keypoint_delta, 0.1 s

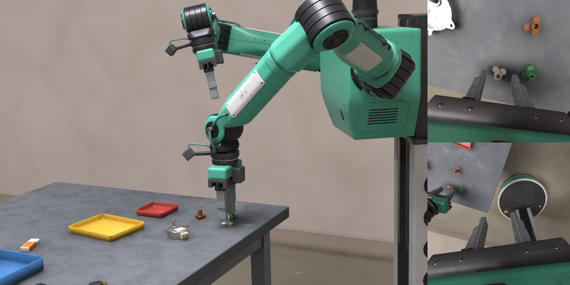R -9 240 1882, 17 98 -10, -1 10 99, 42. L 9 496 1629, -1 100 0, 39 0 92, 44. Camera 1381, -1 19 98, 100 5 0

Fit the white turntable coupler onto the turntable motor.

R500500500 L500509501500500500500501500
